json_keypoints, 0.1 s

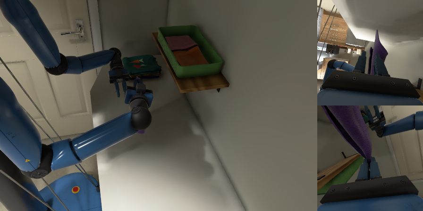R 461 58 1159, 18 97 -17, -96 21 21, 9. L 420 222 971, 2 -91 -42, 100 3 0, 26. Base. Camera 304 -658 1759, 24 68 -70, 96 -27 7
{"right": {"points": [440.2, -58.3, 1179.3, 475.3, 55.1, 1156.2, 447.4, 61.1, 1162.3]}, "left": {"points": [416.7, 330.5, 1021.7, 442.6, 222.3, 971.2, 396.9, 221.0, 971.3]}, "base": [0.0, 0.0, 0.000]}

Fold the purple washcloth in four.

{"right": {"points": [440.3, -58.1, 1179.4, 473.4, 55.7, 1156.8, 449.4, 60.9, 1162.0]}, "base": [0.0, -0.1, 0.000]}
